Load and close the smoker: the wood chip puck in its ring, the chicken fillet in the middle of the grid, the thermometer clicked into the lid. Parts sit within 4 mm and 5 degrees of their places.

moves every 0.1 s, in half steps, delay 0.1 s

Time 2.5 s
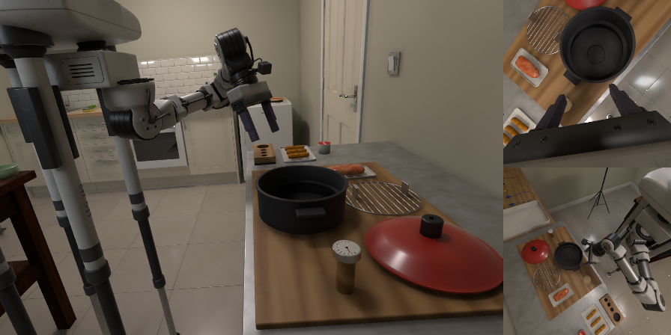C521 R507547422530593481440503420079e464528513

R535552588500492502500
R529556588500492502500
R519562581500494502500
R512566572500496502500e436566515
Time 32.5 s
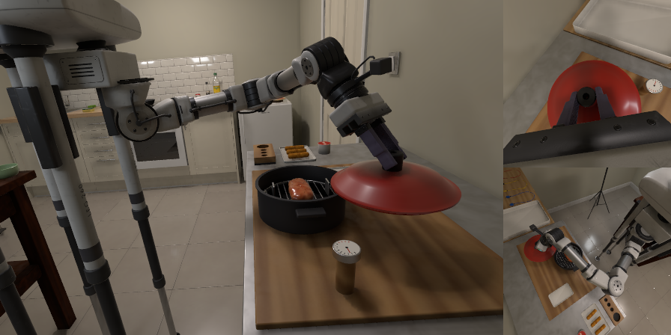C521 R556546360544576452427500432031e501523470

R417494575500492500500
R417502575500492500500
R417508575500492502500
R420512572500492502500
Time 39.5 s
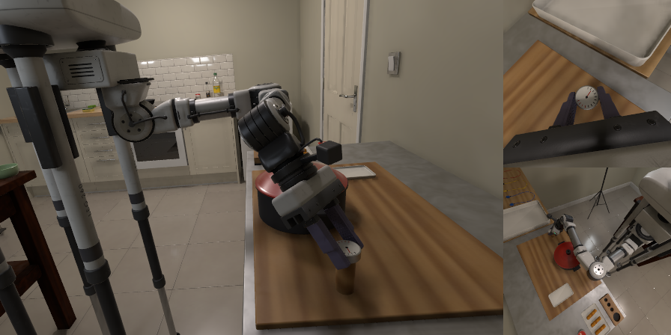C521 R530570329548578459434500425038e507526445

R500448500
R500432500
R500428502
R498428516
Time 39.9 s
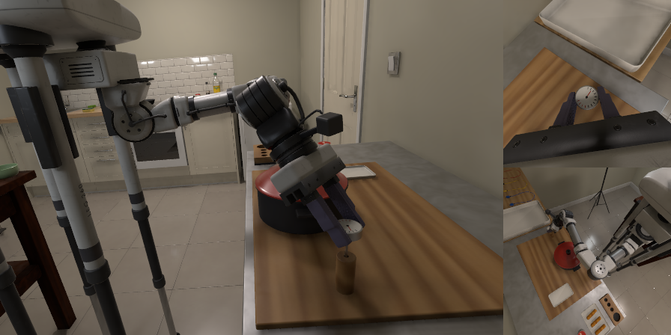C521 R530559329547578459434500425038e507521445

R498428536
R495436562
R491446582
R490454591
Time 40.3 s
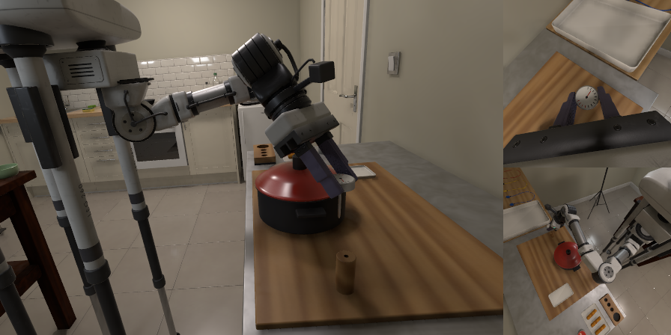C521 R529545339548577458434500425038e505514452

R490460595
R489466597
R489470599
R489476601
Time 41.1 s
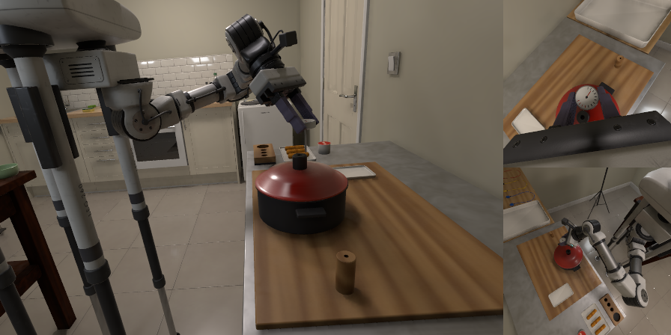C521 R524533384548577458434500425038e485516494

R495510546e472526537
R497508524e489518513
Re498508502
hold
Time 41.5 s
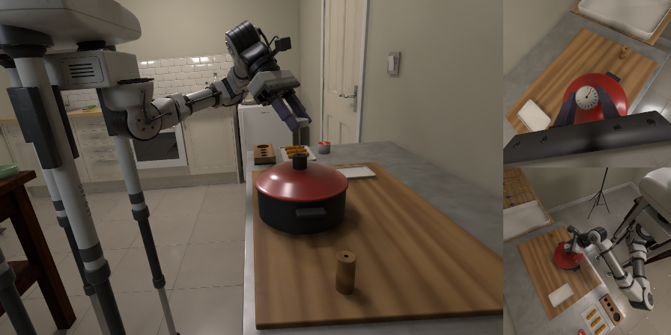C521 R523534390547578459434500425038e481520499

hold
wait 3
R500512500
R498522500
R498530500
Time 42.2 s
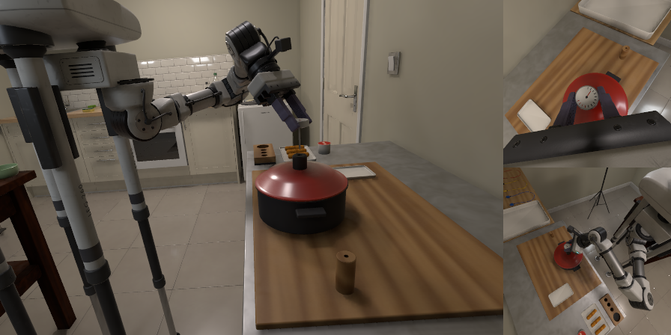C521 R523535390547578459434500425038e481521499

R500534502
R500542502
R500544500
R498540500
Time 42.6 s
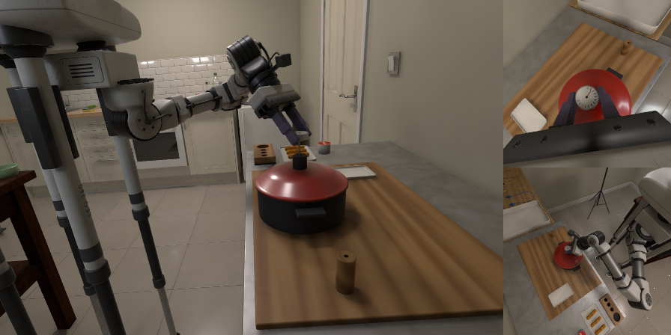C521 R523542390548578458434500425038e481525500

R498536500
R500536498
R500532498
hold
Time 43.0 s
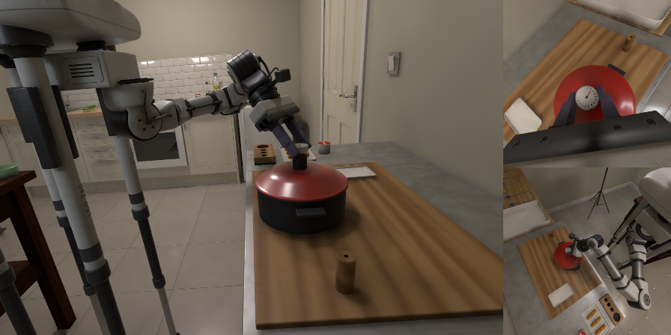C521 R523549390548577458434500425038e480529501

R498514500
hold
hold
R500508500
R500502500
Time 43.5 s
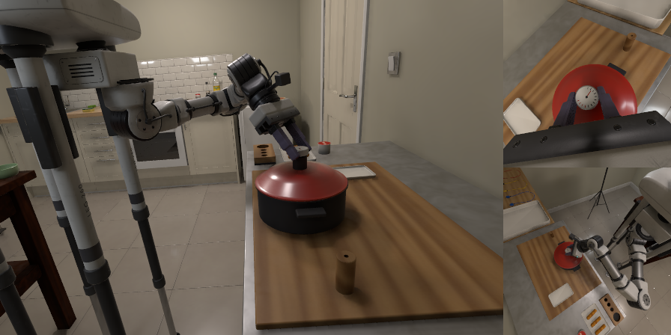C521 R523550390549577458434500425038e480529502

R500496500
R498492500
R498490500
R500492500
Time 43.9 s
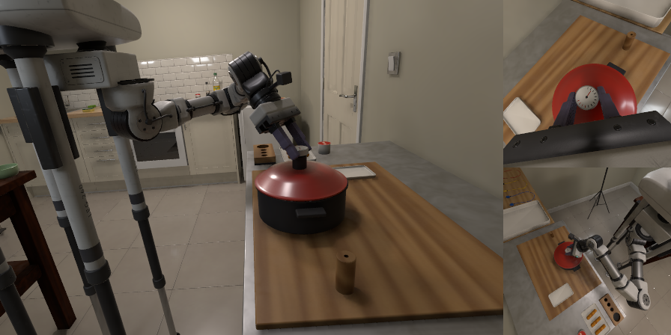C521 R523549390547578459434500425038e480529501

hold
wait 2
R498502500
R498508500500500500527
hold
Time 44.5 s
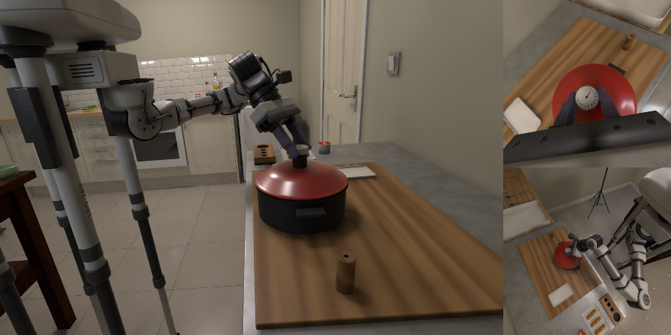C521 R523549390547578459434500425038e480528501

hold
hold
hold
hold
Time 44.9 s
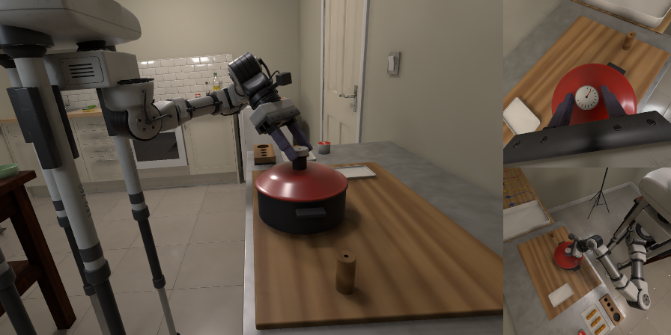C521 R523550390547578459434500425064e480529501

R500498502
R491480509
R480458518
R469440527
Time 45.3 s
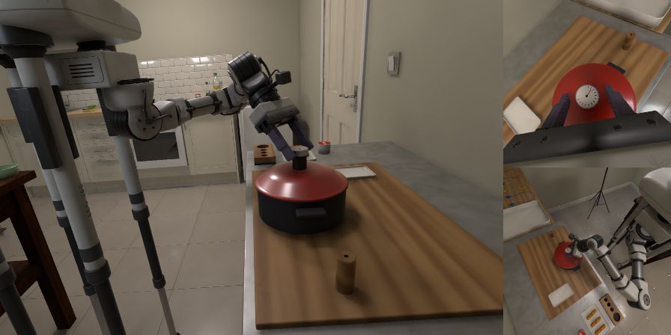C521 R522548391547578459434500425065e479528502

R462432532
R460434534
R462442532
R471456525
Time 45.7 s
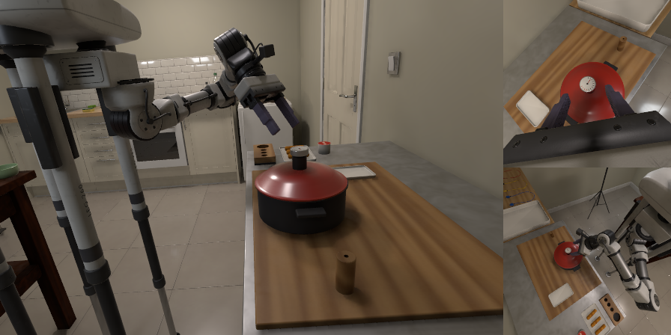C521 R513533399548578459434500425065e472521507

R480472518
R491486509
hold
R500500500
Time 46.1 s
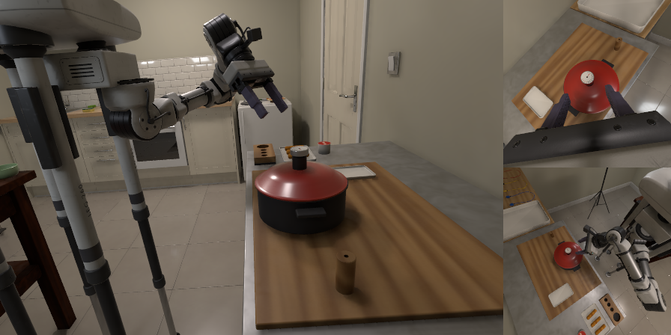C521 R510528402547578459434500425065e470519508

hold
hold
hold
hold
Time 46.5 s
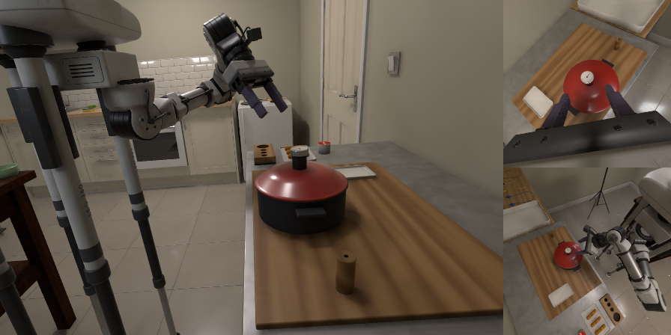C521 R510528402547578459434500425065e470519508

hold
hold
hold
hold
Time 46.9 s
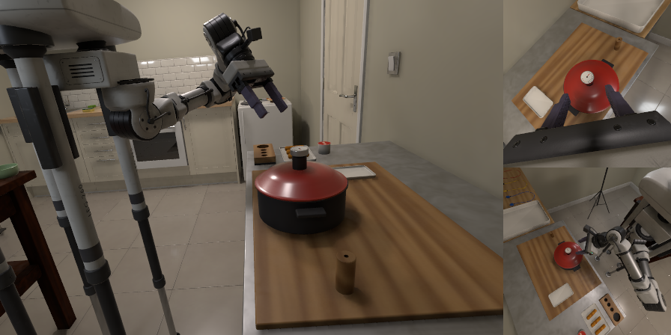C521 R510528402547578459434500425065e470519508

done
